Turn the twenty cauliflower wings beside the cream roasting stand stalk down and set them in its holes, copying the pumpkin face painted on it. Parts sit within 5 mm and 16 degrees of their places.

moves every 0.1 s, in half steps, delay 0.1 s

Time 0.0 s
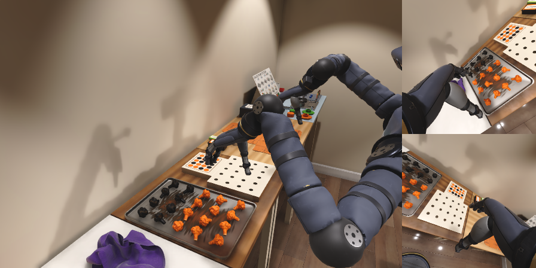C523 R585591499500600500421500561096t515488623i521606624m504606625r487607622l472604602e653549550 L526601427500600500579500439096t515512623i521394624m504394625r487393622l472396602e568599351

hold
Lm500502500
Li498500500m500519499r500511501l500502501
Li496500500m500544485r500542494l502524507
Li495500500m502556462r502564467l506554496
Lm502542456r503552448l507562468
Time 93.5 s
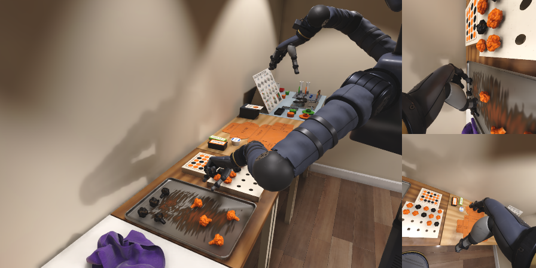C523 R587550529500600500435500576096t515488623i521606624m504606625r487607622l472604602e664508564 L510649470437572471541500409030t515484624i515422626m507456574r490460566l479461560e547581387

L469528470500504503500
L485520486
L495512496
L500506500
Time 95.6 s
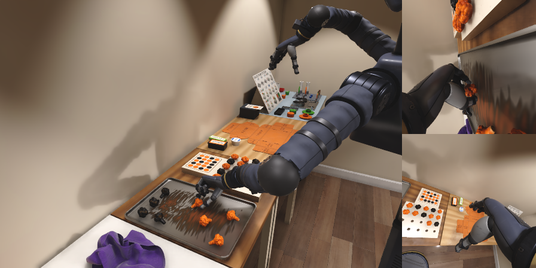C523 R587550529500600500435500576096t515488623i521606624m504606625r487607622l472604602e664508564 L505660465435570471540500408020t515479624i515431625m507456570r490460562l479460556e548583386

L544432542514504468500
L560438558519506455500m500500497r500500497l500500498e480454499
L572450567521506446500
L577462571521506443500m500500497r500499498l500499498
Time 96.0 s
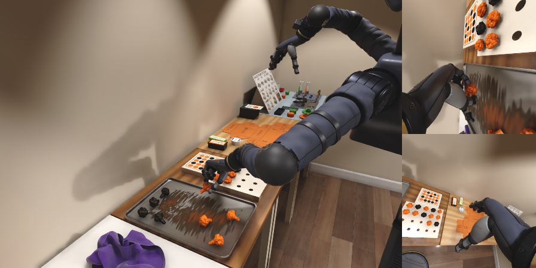C523 R587550529500600500435500576096t515488623i521606624m504606625r487607622l472604602e664508564 L518646477459590484536500407020t515479624i515431625m507456566r490460559l479460553e544575386

L579472574521508443500
L581482577520508442500m500499498r500499499l500499498
L581492577520508442500
L581502577520508442500m500499498r499499499l500499499
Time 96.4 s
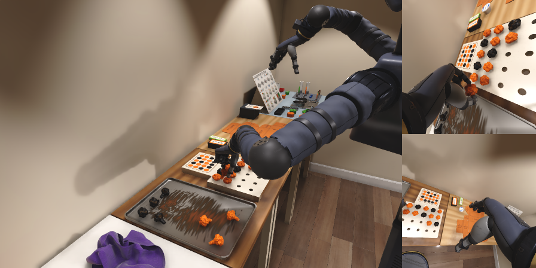C523 R587550529500600500435500576096t515488623i521606624m504606625r487607622l472604602e664508564 L537643494500600500531500405020t515479624i515431625m507455564r491459557l478459551e542579392

L579512574517506444500
L569520566512504458500
L558526555508504473500r500499499
L541528537505502487500
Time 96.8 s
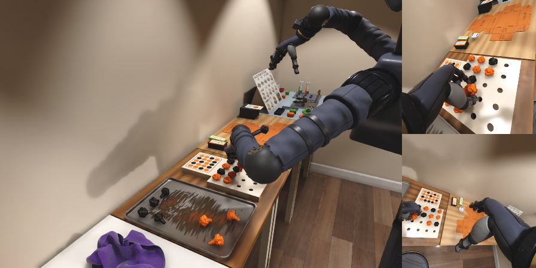C523 R587550529500600500435500576096t515488623i521606624m504606625r487607622l472604602e664508564 L552646508530595508528500404021t515479624i515431625m507455562r490458557l478458551e543589402

L528528522
L514522510
L504514502
hold
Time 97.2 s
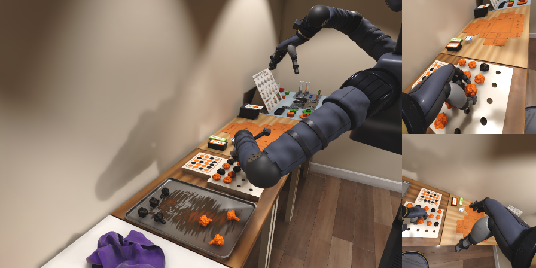C523 R587550529500600500435500576096t515488623i521606624m504606625r487607622l472604602e664508564 L557651512533594510527500404021t515479624i515431625m507455562r490458556l478458551e545593405

hold
hold
L500510500
L501520502497500500500
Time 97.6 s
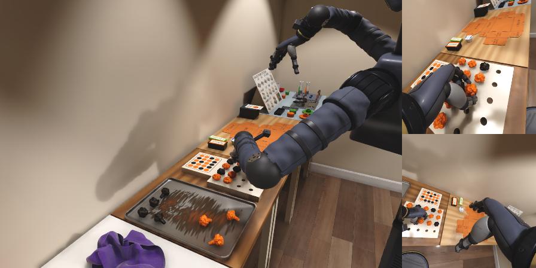C523 R587550529500600500435500576096t515488623i521606624m504606625r487607622l472604602e664508564 L557652512533594510527500404021t515479624i515431625m507455562r490458556l478458551e545593405

L503522500
L500518500
L500516500
L500514500t501493499i500506499
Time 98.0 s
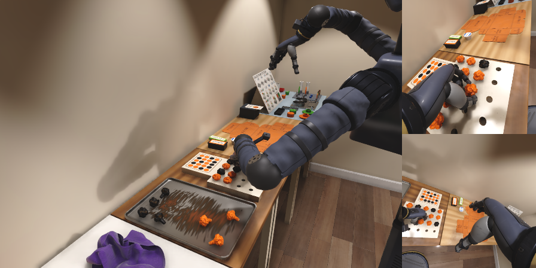C523 R587550529500600500435500576096t515488623i521606624m504606625r487607622l472604602e664508564 L557656512533594508527499404021t515479624i515431625m507455562r490458556l478458551e546595406

L500510500t500498500i500502500
L500508500t500501500i500499500
Lt500502500i501498500
Lt500503500i501497500
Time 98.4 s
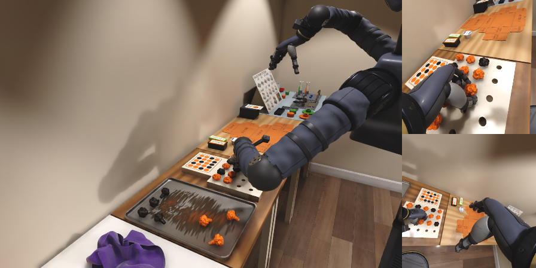C523 R587550529500600500435500576096t515488623i521606624m504606625r487607622l472604602e664508564 L557658512533594509527499404023t515480624i515429625m507455562r490458556l478458551e546596406

Lt500504500i500496500
Lt500504500i500494500m500501505r500500503l501502502
Li499495500m500502507r500501504l501503503
Lm500502508r500500505l500501504
